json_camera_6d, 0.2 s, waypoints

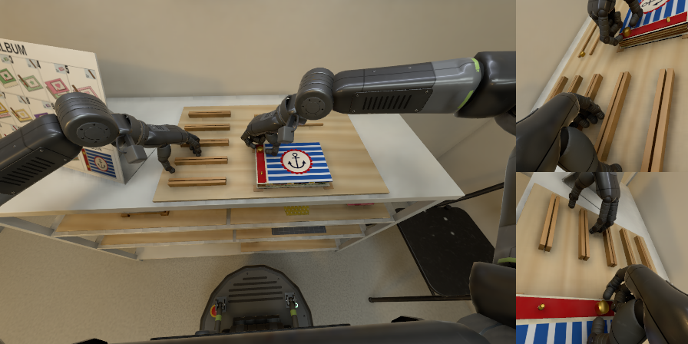R 8 -61 504, 0 57 82, -90 -36 25, 16, tips 17 25 106, 17 69 108, 6 43 73, -9 40 65, -21 39 59. L -211 -33 494, -1 57 82, -67 61 -42, 69, tips 15 -5 124, 20 -89 125, 5 -89 125, -13 -89 122, -27 -92 108. Base. Head -3 47. Camera 1271, 1 -57 -82
{"right": {"position": [0.008, -0.061, 0.504], "rotation": [-0.432, 0.740, -0.516, -0.902, -0.356, 0.246], "gripper": 0.016, "thumb": [0.017, 0.025, 0.106], "index": [0.017, 0.069, 0.108], "middle": [0.006, 0.043, 0.073], "ring": [-0.009, 0.040, 0.065], "little": [-0.021, 0.039, 0.059]}, "left": {"position": [-0.211, -0.033, 0.494], "rotation": [0.739, 0.558, -0.378, -0.674, 0.607, -0.422], "gripper": 0.069, "thumb": [0.015, -0.005, 0.124], "index": [0.020, -0.089, 0.125], "middle": [0.005, -0.089, 0.125], "ring": [-0.013, -0.089, 0.122], "little": [-0.027, -0.092, 0.108]}, "base": [0.000, 0.000, 0.000], "head": [-0.054, 0.820]}

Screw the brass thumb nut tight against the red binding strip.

{"right": {"position": [0.006, -0.062, 0.505], "rotation": [-0.124, 0.813, -0.569, -0.992, -0.108, 0.062], "gripper": 0.016, "thumb": [0.017, 0.025, 0.106], "index": [0.017, 0.069, 0.108], "middle": [0.006, 0.043, 0.074], "ring": [-0.009, 0.040, 0.066], "little": [-0.021, 0.039, 0.059]}, "left": {"position": [-0.211, -0.030, 0.498], "rotation": [0.739, 0.556, -0.380, -0.674, 0.604, -0.426], "gripper": 0.069, "thumb": [0.016, -0.006, 0.124], "index": [0.021, -0.088, 0.125], "middle": [0.005, -0.089, 0.125], "ring": [-0.013, -0.089, 0.122], "little": [-0.027, -0.092, 0.109]}, "base": [0.000, 0.000, 0.000], "head": [-0.054, 0.820]}
